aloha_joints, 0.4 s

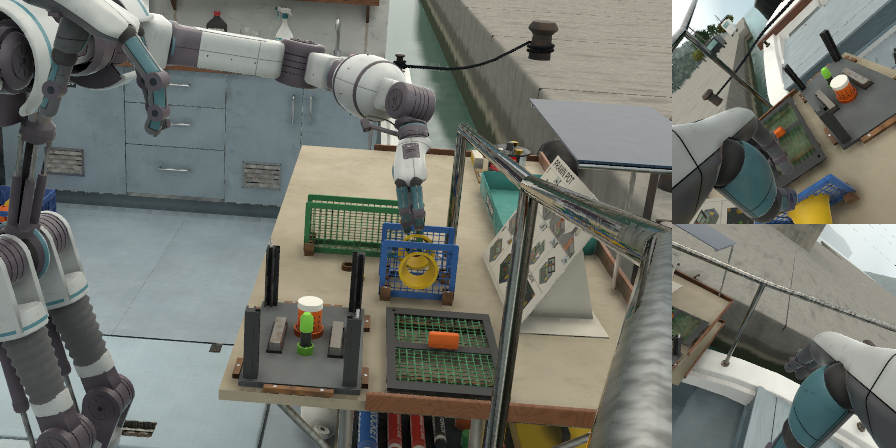R joints 15 86 37 95 86 -94 2, 502 -688 1417, 0 0 -100, 100 0 0, 119, tips 21 -14 152, 30 130 154, 6 130 155. L joints 90 42 -83 88 96 -54 -38, 766 103 1060, 15 3 -99, -23 97 0, 19, tips 21 -38 153, 30 -78 155, 6 -78 154. Torso joints 550. Base. Camera 1020 -1632 1659, -22 92 -33, 97 25 6
[1.568, 0.731, -1.444, 1.541, 1.678, -0.939, -0.667, 0.16, 0.021, -0.038, 0.153, 0.030, -0.078, 0.155, 0.006, -0.078, 0.154, 0.264, 1.495, 0.642, 1.653, 1.509, -1.638, 0.034, 1.00, 0.021, -0.014, 0.152, 0.030, 0.130, 0.154, 0.006, 0.130, 0.155, 0.550, 0.000, 0.000, 0.000]

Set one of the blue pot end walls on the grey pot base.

[1.572, 0.731, -1.453, 1.511, 1.721, -0.951, -0.733, 0.17, 0.022, -0.038, 0.153, 0.030, -0.078, 0.154, 0.006, -0.078, 0.154, 0.263, 1.497, 0.639, 1.654, 1.510, -1.636, 0.036, 1.00, 0.021, -0.014, 0.152, 0.030, 0.130, 0.154, 0.006, 0.130, 0.155, 0.550, 0.000, 0.000, 0.000]
